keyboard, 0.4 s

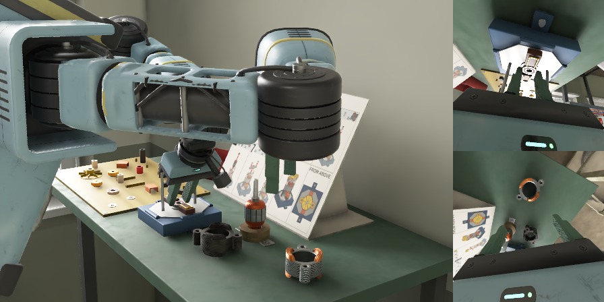R 95 340 1019, 0 100 0, -37 0 -93, 94. L -97 455 1228, -28 86 42, -84 0 -54, 26. Base. Camera 500, 0 28 96, 100 0 0

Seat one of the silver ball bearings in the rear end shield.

L> a1 f12 w2 x10
